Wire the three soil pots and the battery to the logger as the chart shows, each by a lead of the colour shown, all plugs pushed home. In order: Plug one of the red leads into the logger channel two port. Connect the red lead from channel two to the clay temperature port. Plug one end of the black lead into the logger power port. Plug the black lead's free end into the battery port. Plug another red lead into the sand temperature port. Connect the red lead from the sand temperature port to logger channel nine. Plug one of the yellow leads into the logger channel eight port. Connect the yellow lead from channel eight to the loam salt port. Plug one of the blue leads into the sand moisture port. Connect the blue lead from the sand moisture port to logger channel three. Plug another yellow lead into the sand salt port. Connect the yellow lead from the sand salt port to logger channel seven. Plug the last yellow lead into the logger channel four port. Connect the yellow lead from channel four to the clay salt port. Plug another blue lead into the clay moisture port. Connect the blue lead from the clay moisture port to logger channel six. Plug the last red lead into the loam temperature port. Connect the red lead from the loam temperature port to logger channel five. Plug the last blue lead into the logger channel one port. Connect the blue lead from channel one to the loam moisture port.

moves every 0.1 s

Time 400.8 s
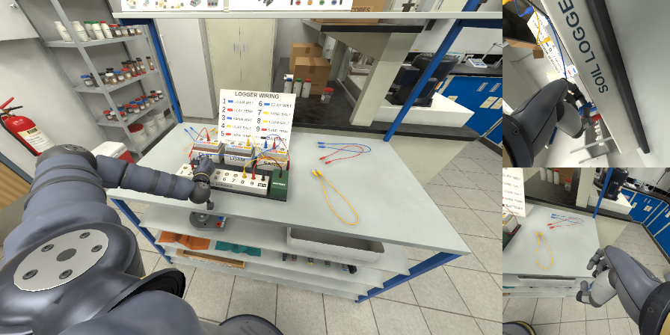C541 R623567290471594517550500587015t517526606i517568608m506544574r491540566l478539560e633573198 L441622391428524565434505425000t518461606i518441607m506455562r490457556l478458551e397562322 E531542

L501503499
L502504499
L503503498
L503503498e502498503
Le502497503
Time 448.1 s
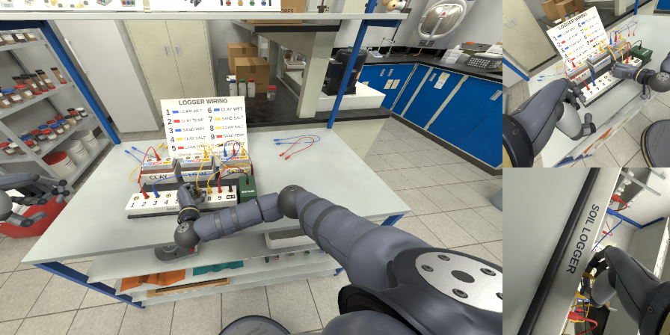C541 R450624360536524590409489539000t515536606i519556608m507545562r490543556l478542551e531598325 L389581305534594496487501401014t517473607i517432608m506457574r490459566l479461560e366550205 E478542

R499510498
R498511499t504517489i503483489
R499512500
hold
R500510500
R500510500
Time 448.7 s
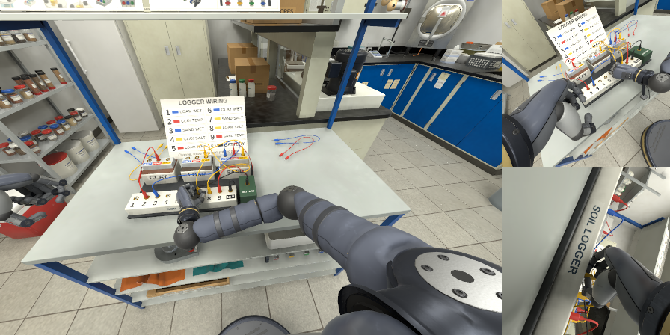C541 R449625360536524590409489539000t513537605i519556608m507545562r490543556l478542551e530598325 L389581305534594496487501401014t517473607i517432608m506457574r490459566l479461560e366550205 E478542

hold
hold
R500506500t504509496i501491495
R500503500t500499500i500499500
R500502500t500498500i500501500
Rt500498500i500503500
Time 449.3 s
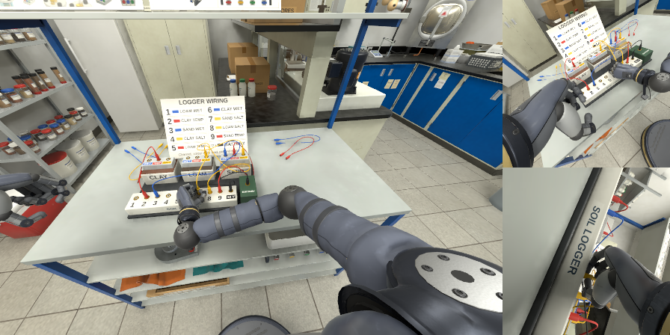C541 R450625359536525590408490539002t512534606i519557608m507545562r490543556l478542551e531598324 L389582305534594496487500401014t517473607i517432608m506457574r490459566l479461560e366550205 E478542

Rt500497500i500504500
R500501500t501494500i499507499m500499503r500499502l500499501
R498498496t504494501i499506500m500499506r500498506l500500503
R496495491t504498501r500499504l500499503
R494491486t503500500i499501500m500500506r500497504l501498506
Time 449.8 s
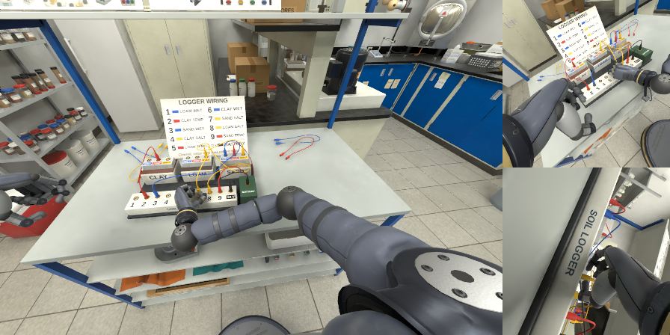C541 R449624357536525590408491539011t516529607i518565608m507544568r490541560l478541554e530598324 L389581305534594496487500401014t517473607i517432608m506457574r490459566l479461560e366550205 E478542

R493488483t502501500m500500506r500499505
R492480483l500500503
R493471485t501497500i500503500r500501503l500500502e489490503
R495461489m499500501r500500502e490484507
R497455493e491481508
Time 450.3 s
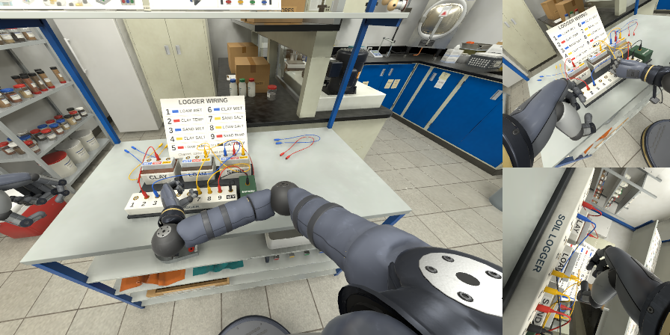C541 R445608349536525590408490539014t517527606i518567608m506544574r490540566l478539559e525594325 L389581305534594496487500401014t517473607i517432608m506457574r490459566l479461560e366550205 E478542

R498459496r500500501
R499468498m500500501
R500482499
hold
hold
hold
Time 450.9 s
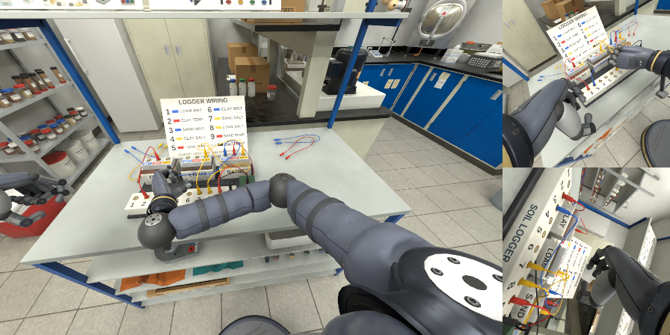C541 R445596348536525590408491539015t517526606i518568608m506544574r490540566l478539559e522588327 L389581305534594496487500401014t517473607i517432608m506457574r490459566l479461560e366550205 E478542

B501500503
B503500511
B507500524
B511500536
R498501500 L498501499 B514501547
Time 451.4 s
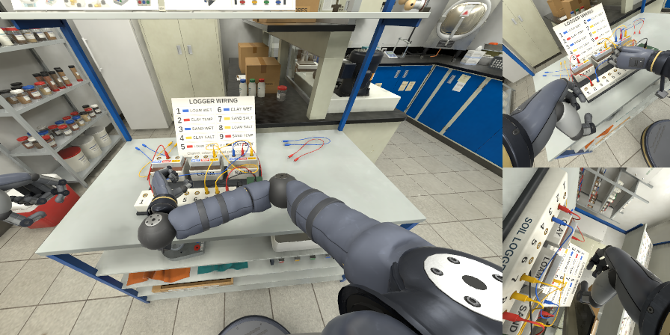C541 R445596348536525590408490539015t517526606i518568608m506544574r490540566l478539559e522588327 L389581305534594496487500401014t517473607i517432608m506457574r490459566l479461560e366550205 E478542

R498500500 B516501556
L499500499 B519501563
B521501568
R499500500 L499500500 B522502573
B522502575
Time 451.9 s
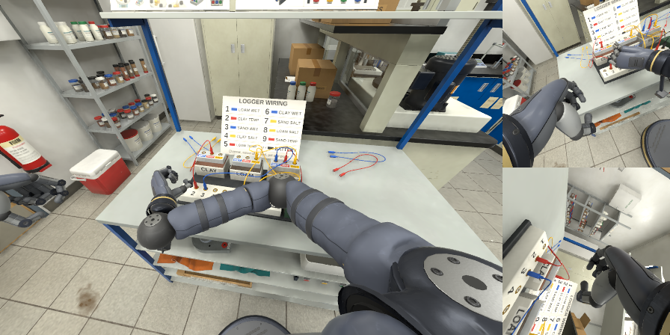C541 R444596348536525590409491539015t517526606i518568608m506544574r490540566l478539559e522588326 L389581304534594496487500401014t517473607i517432608m506457574r490459566l479461560e366550204 E478542

R499500499 B522502574
B522502571
B520501567
B518501560
B516501553
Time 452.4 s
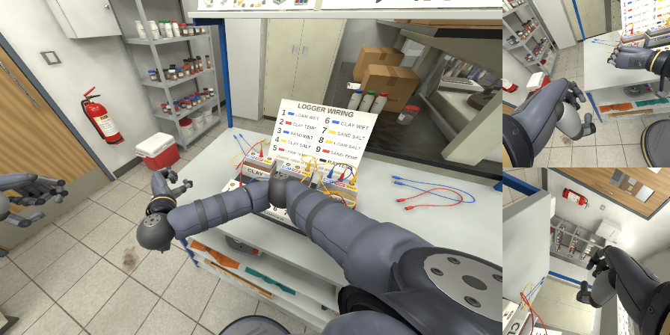C541 R444597348536525590409491539015t517526606i518568608m506544574r490540566l478539559e522588326 L389581304534594496487500401014t517473607i517432608m506457574r490459566l479461560e366550204 E478542

B513501544
R502500500 L501499500 B510501533
L502499500 B506501521
B502500509
R502499500 L503499501
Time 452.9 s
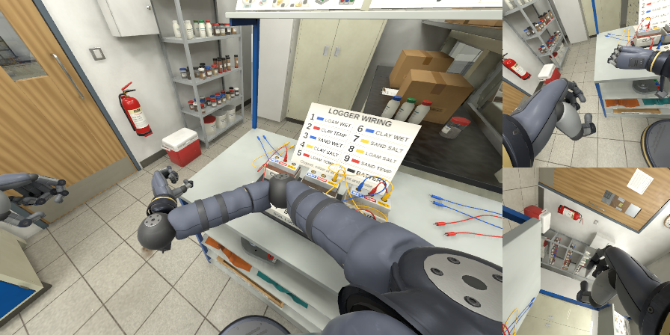C541 R445597348536525590409491539015t517526606i518568608m506544574r490540566l478539559e523588326 L389581304534594496487501401014t517473607i517432608m506457574r490459566l479461560e366550204 E478542

R502499500
hold
hold
R506502506497503502500
R513504513494506504500
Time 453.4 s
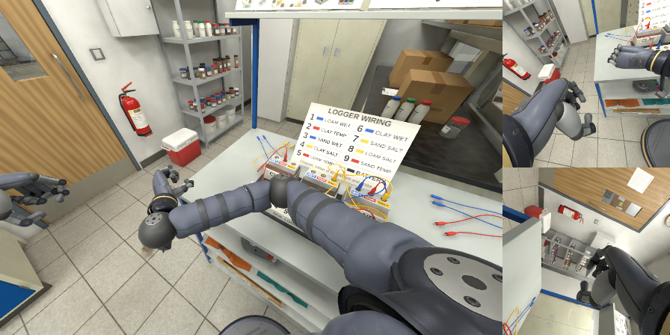C541 R446597349537527589409490541015t517526606i518568608m506544574r490540566l478539559e523589327 L389581305534594496487500401014t517473607i517432608m506457574r490459566l479461560e366550205 E478542

R519507519492508507500
R522508522490510509500
R521507522490512509500
R520507521491512509500
R518507520492512509500
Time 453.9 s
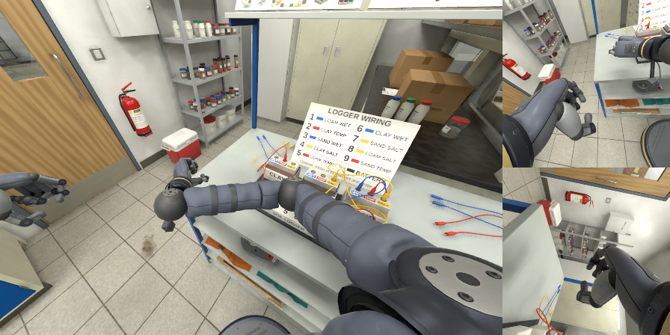C541 R457602360547548574421486560015t517526606i518568608m506544574r490540566l478539559e530593327 L389581305534594496487500401014t517473607i517432608m506457574r490459566l479461560e366550205 E478542

R517506518492513510500e507503500
R516505517493513510500
R515505516493513510500
R514506514494513510500
R513505513495513510500
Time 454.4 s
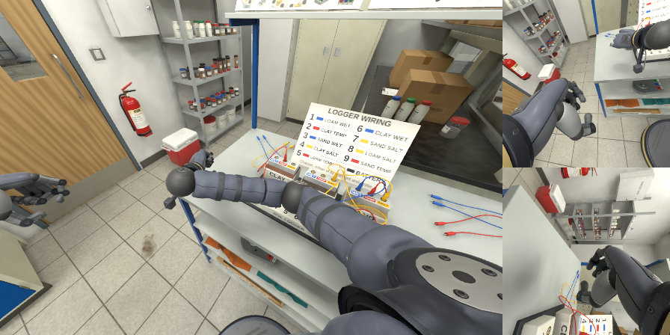C541 R466606369552567553442483579015t517526606i518568608m506544574r490540566l478539559e533595326 L389581305534594496487500401014t517473607i517432608m506457574r490459566l479461560e366550205 E478542

R512505513495514510500
R511505513495514510500
R511504512496514510500
R511504511496514510500
R511504511497514510500
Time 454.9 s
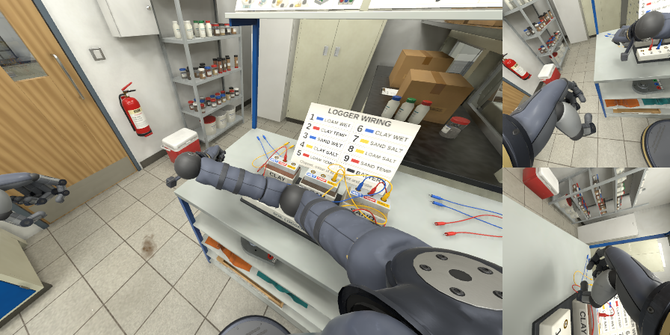C541 R472609375549581532469482593015t517526606i518568608m506544574r490540566l478539559e532597325 L389581305534594496487500401014t517473607i517432608m506457574r490459566l479461560e366550205 E478542

R510504510498514509500
R510504510498514509500
R510504510498514510500
R511505510498514510500e500500501
R511505510498515510500
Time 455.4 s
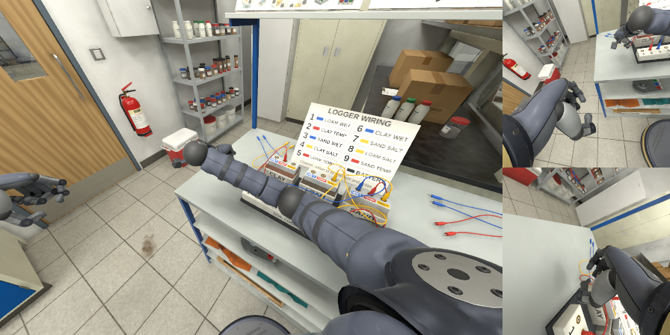C541 R477612380539591515499484599015t517526606i518568608m506544574r490540566l478539559e531598324 L389581305534594496487500401014t517473607i517432608m506457574r490459566l479461560e366550205 E478542

R512504511499515510500
R512506511499515509500
R513507511499515509500
R513507512500515510500
R515508513500515509500
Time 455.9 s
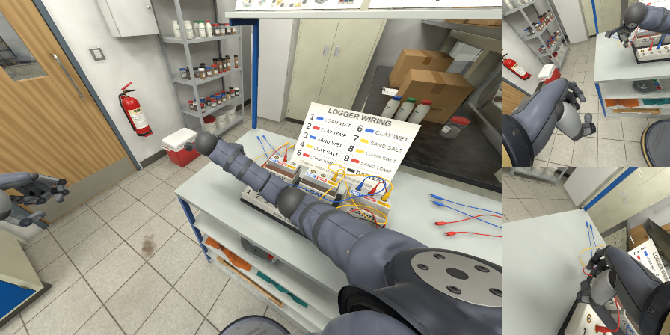C541 R483616386523597504531489595015t517526606i518568608m506544574r490540566l478539559e531599324 L389581305534594496487501401014t517473607i517432608m506457574r490459566l479461560e366550205 E478542

R517509515500515509500
R519512518501515509500
R523515521501515509500
R529518525501513508500
R532521528501511507500
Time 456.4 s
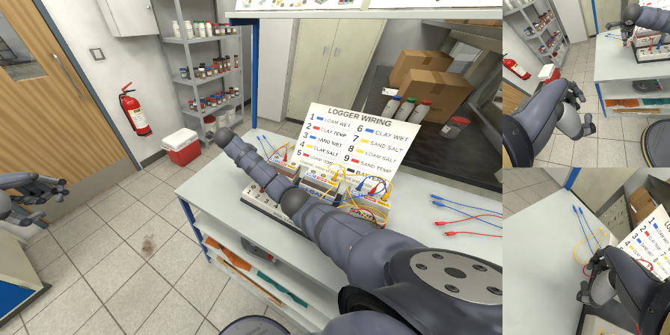C541 R493622395508600500555496583015t517526606i518568608m506544574r490540566l478539559e534600324 L389581305534594496487501401014t517473607i517432608m506457574r490459566l479461560e366550205 E478542

R528519526500509505500
R522515520500507504500
R515509513501504502500
R509505508501502501500
R504502504
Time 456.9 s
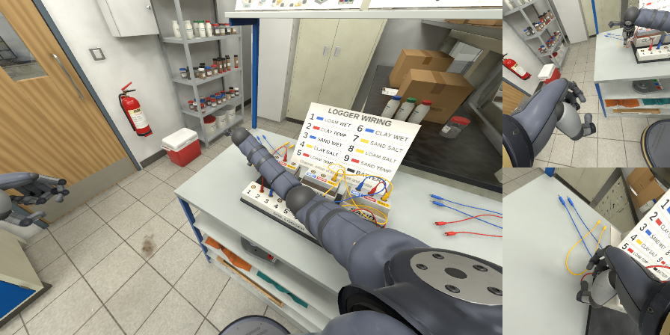C541 R505631407500600499566500575015t517526606i518568608m506544574r490540566l478539559e537599325 L389581305534594496487500401014t517473607i517432608m506457574r490459566l479461560e366550205 E478542

hold
hold
hold
R497506505
R495512510
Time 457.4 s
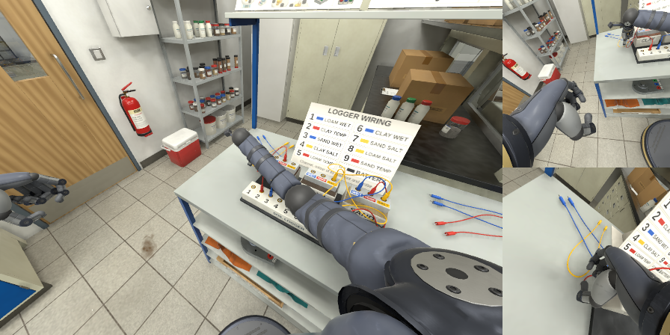C541 R505632408500600500566500575015t517526606i518568608m506544574r490540566l478539559e537598326 L389581305534594496487500401014t517473607i517432608m506457574r490459566l479461560e366550205 E478542

R494513512501500500500
R494513511
R496514507
R499514502
R500512500
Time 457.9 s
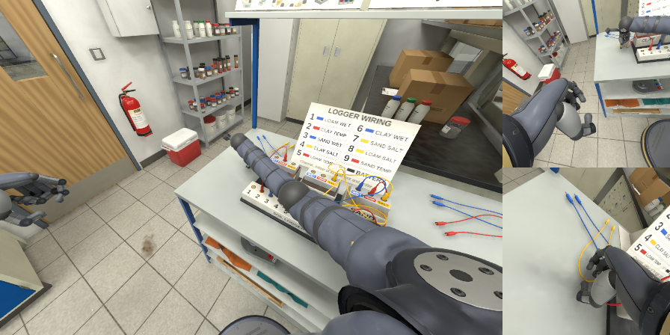C541 R503640413500600500566500575015t517526606i518568608m506544574r490540566l478539559e532595326 L389581305534594496487500401014t517473607i517432608m506457574r490459566l479461560e366550205 E478542

R500510500
R500507500
R500505500
R500504499
Ri499501501
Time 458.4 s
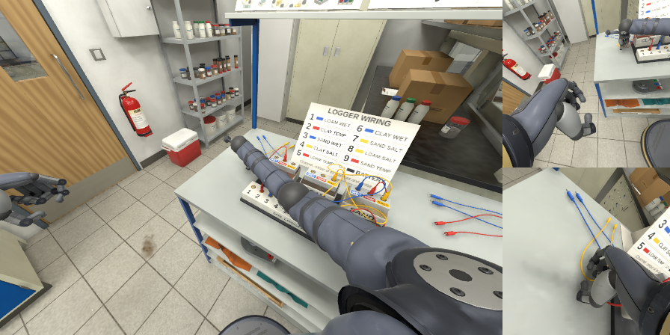C541 R503643413500600501566499575015t517526606i518567607m506544574r490540566l478539559e531596326 L389581305534594496487501401014t517473607i517432608m506457574r490459566l479461560e366550205 E478542

hold
Rt500504501i500497501
Ri500496501
hold
Rt500503500i500495501
Ri500495500
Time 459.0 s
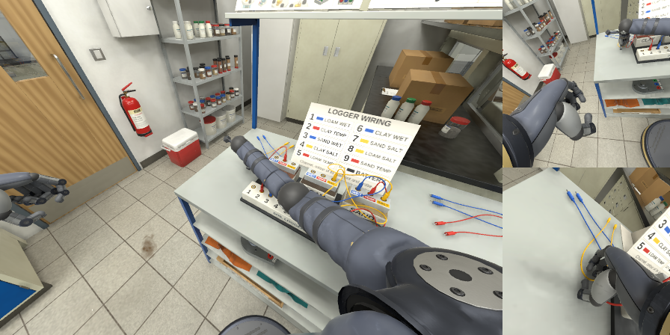C541 R503643413500600501566499575009t517530606i518563607m506544574r490540566l478539559e531596326 L389581305534594496487501401014t517473607i517432608m506457574r490459566l479461560e366550205 E478542

Rt500502500
Rt500502500i500495500
Rt500503500
Rt500503500i500496501
Rt500503500i500496501
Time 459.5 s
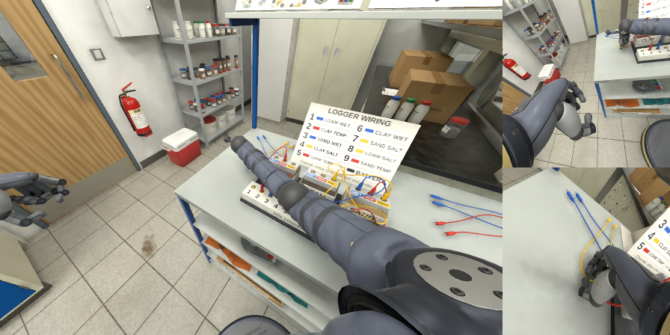C541 R503643413500600501566499575002t517534606i518557607m506544574r490540566l478539559e531596326 L389581305534594496487501401014t517473607i517432608m506457574r490459566l479461560e366550205 E478542

Rt500503500i500496501
Rt500503500i500496500
Rt500503500i500496500
Rt500503500i500496500
Rt500503500i500496500
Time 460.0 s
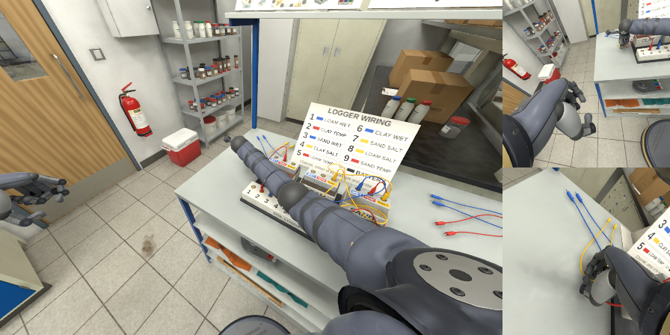C541 R503643413500600501566499575000t517538606i519553607m506544574r490540566l478539559e531596326 L389581305534594496487501401014t517473607i517432608m506457574r490459566l479461560e366550205 E478542

Rt500504500
Rt501504500i501496500
Rt501502500i500500501
Rt501507496i501494496m500500499r500500499
Rt502514491i502487491m500500497r500500497l501500497
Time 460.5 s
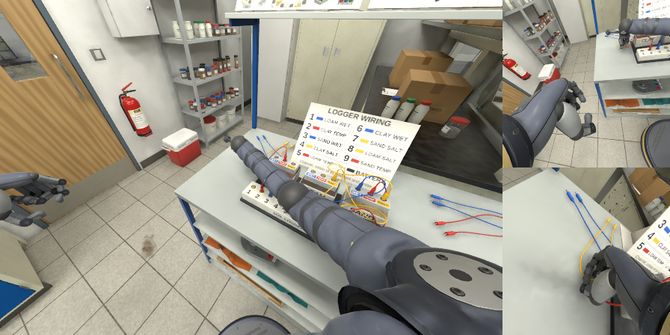C541 R503642413500600501566499575000t517539607i519552608m506544574r490540566l478539559e531596326 L389581305534594496487501401014t517473607i517432608m506457574r490459566l479461560e366550205 E478542

Rt503519487i504483487
Ri504483488m500500497r500500497
Rm500500497r500500497l501500498
Rm500500497r500500497l501501498
Rm500500497r500500497l500500498
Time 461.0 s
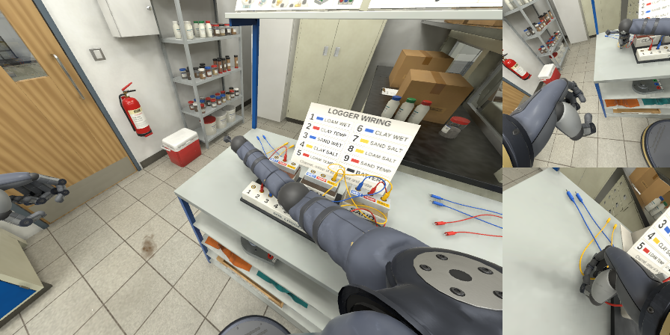C541 R503643413500600501566499575000t517539607i519551607m506544569r490540561l479540555e531596326 L389581305534594496487501401014t517473607i517432608m506457574r490459566l479461560e366550205 E478542

Rm500500497r500500497l500500498
Rm500500497l500500498
Rm500500497r500501498l500501498
Rm500500497
Rr499501498l500501499
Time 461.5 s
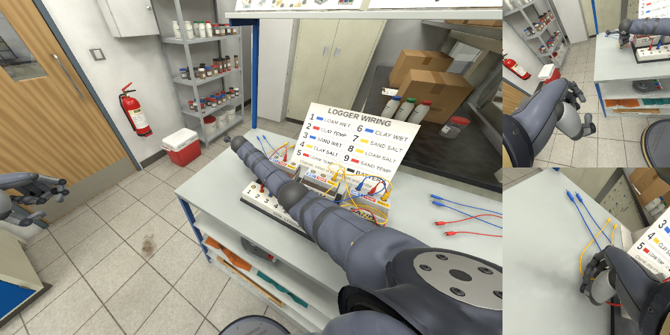C541 R503643413500600501566499575000t517539607i519551607m506544565r491540558l479540552e531596326 L389581305534594496487501401014t517473607i517432608m506457574r490459566l479461560e366550205 E478542

Rm500501498r499501499l500501499
hold
Rr500502499
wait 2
R501499500
R499494499
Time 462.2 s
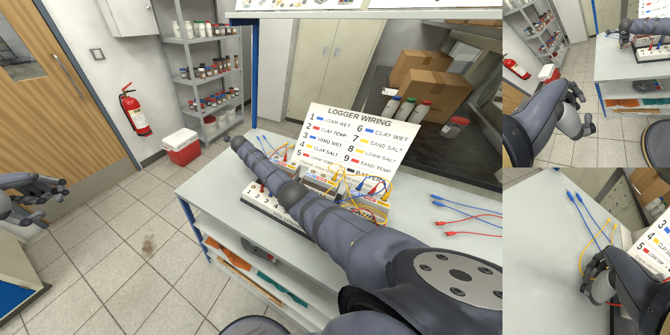C541 R503642413500600501566500575000t517539607i519551608m506545563r490543556l478541551e531596326 L389581305534594496487500401014t517473607i517432608m506457574r490459566l479461560e366550205 E478542

R491493497500496500500
R482495494500492500500t503519487e499501499
R475498491500490500500
R470499490500488500500
R469500489500487500500
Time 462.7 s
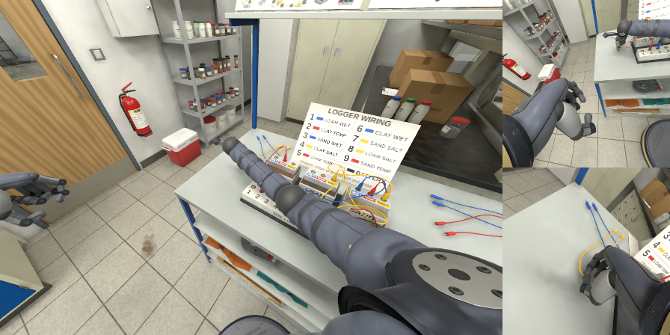C541 R490640409500600501552499585000t517539607i519551608m506545563r490543556l478541551e530597325 L389581305534594496487500401014t517473607i517432608m506457574r490459566l479461560e366550205 E478542

R469499490500488501500i504483487
R469499489500488501500
R469498489500487500500
R470499489500487500500
R470499489500487500500
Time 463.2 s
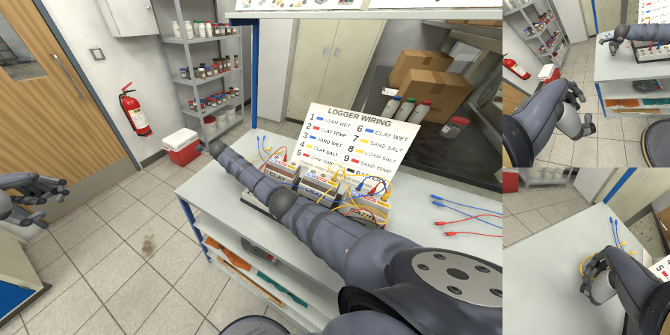C541 R473640402500600501530499595000t517539607i519551608m506545563r490543556l478541551e525598322 L389581305534594496487500401014t517473607i517432608m506457574r490459566l479461560e366550205 E478542

R470500488500488500500
R469499487500488501500
R470499487500487501500
R470499487500487500500e494495500
R471500487500488500500e496490505
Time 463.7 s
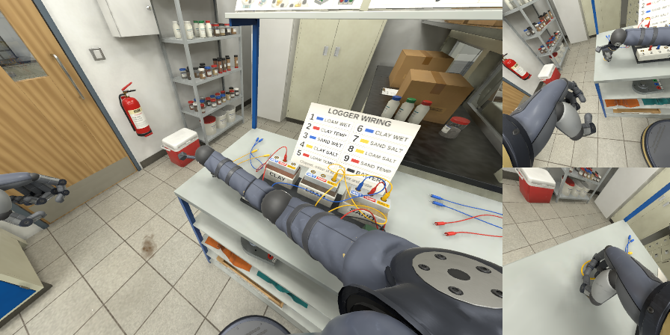C541 R456640395500600501506499600000t517539607i519551608m506545563r490543556l478541551e519598320 L389581305534594496487501401014t517473607i517432608m506457574r490459566l479461560e366550205 E478542

R471499488500488501500e496490505
R471500487500487501500e494490505
R471499487500487500500e494488504
R476499489500490500500e492489503
R481499492499492501500e493490502
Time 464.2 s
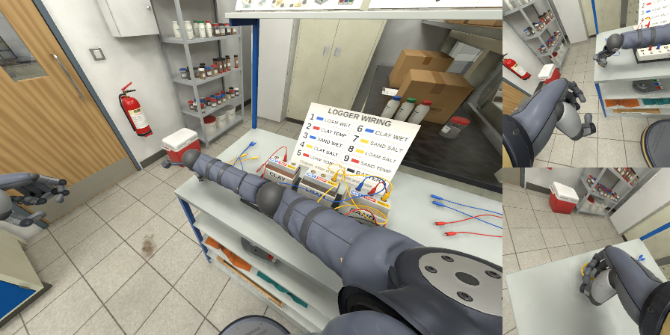C541 R441639388500600501484499599000t517539607i519551608m506545563r490543556l478541551e516591322 L389581305534594496487500401014t517473607i517432608m506457574r490459566l479461560e366550205 E478542

R490499496e497494502
R498500499500499500500
R501500500
hold
R501498500
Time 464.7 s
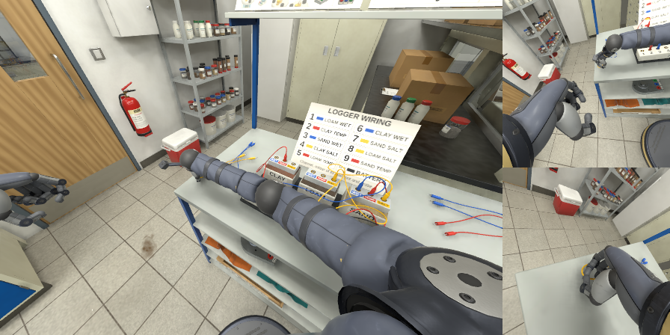C541 R440639387500600500482500598000t517539607i519551608m506545563r490543556l478541551e515590322 L389581305534594496487500401014t517473607i517432608m506457574r490459566l479461560e366550205 E478542

R501491501e504494505
R503482503e506488509
R505470504500499500500e509486511
R505462505
R506459506500499500500
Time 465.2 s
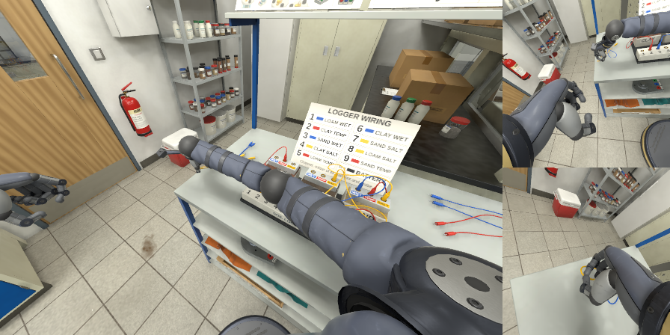C541 R441625390499600501481499598000t517539607i519551608m506545563r490543556l478541551e518584327 L389581305534594496487500401014t517473607i517432608m506457574r490459566l479461560e366550205 E478542

R507459506500498500500
R509460507499498500500
R510460508499497500500
R513461510500497500500
R515462510500498500500
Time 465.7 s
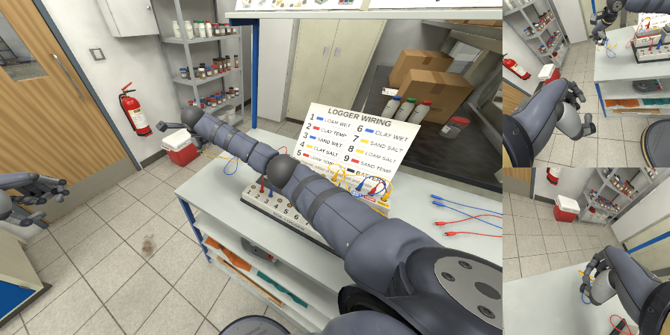C541 R447604394499600500477500597000t517539607i519551608m506545563r490543556l478541551e522575332 L389581305534594496487500401014t517473607i517432608m506457574r490459566l479461560e366550205 E478542

R516463511500498500500
R517463512500497500500
R518464512500497500500
R519465512500498500500e510478507
R518465512500498500500
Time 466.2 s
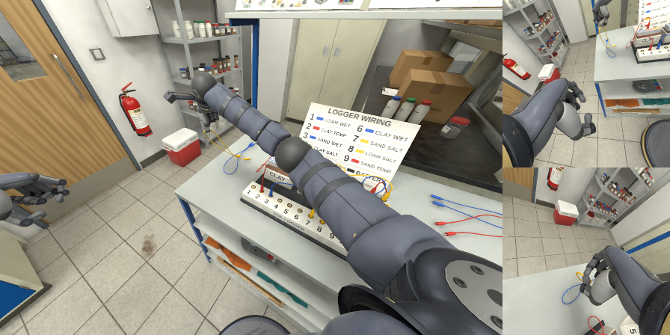C541 R457582401499600500472499596000t517539607i519551608m506545563r490543556l478541551e527565336 L389581305534594496487500401014t517473607i517432608m506457574r490459566l479461560e366550205 E478542

R518464513500497499500
R517463512500497499500
R516463512500497500500
R516463512500497500500
R515463511500498500500
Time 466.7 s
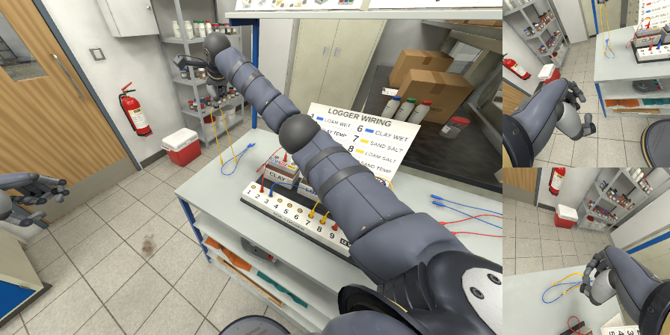C541 R466562408500600500466500594000t517539607i519551608m506545563r490543556l478541551e528551337 L389581305534594496487500401014t517473607i517432608m506457574r490459566l479461560e366550205 E478542

R512467510
R509472508501499500500
R507478506
R506484505
R503491503
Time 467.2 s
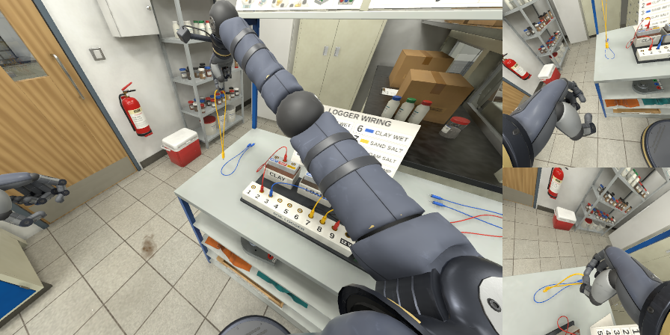C541 R471549412500600500465500594000t517539607i519551608m506545563r490543556l478541551e525538334 L389581305534594496487500401014t517473607i517432608m506457574r490459566l479461560e366550205 E478542

hold
hold
hold
hold
hold
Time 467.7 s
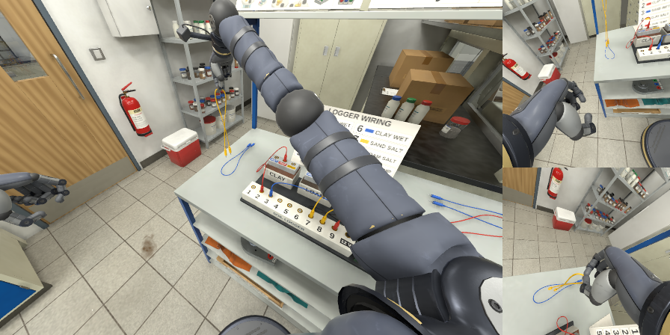C541 R471549412500600501465499594000t517539607i519551608m506545563r490543556l478541551e525537334 L389581305534594496487500401014t517473607i517432608m506457574r490459566l479461560e366550205 E478542

hold
hold
hold
R497502494500502500500
R493504486500504500500
